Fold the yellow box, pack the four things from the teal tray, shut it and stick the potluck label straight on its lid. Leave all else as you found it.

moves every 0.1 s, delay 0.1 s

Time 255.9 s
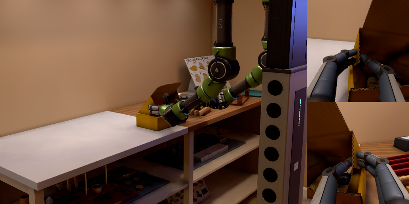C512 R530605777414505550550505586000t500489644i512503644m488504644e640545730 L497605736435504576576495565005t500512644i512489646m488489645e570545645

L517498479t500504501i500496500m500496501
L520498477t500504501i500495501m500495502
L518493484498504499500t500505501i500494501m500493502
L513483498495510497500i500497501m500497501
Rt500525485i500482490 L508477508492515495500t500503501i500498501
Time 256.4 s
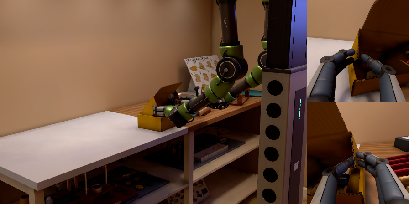C512 R529605777414505550550505586000t500490644i512503644m488504645e640545730 L504604729436505577577495564015t500516645i512484646m488483646e578544639

L506475511488517495500t500502500
L505479508485516495500t500502500i500498500m500499500
L505482504482514496500
L504486500480511497500t500502500
L503489496479509499500
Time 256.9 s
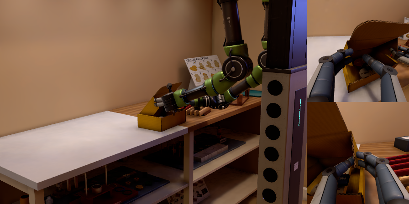C512 R529605777414505550550505586000t500490644i512503644m488504645e640545730 L507596732455524586589499546023t500520645i512481647m488479647e583543638

L501491492478507500500i500499500
L499492489478505502500
L498491487477503503500t500501500i500499500m500499500
L498491486477502504500i500499500
L498490486478502506500t500501500i500499500
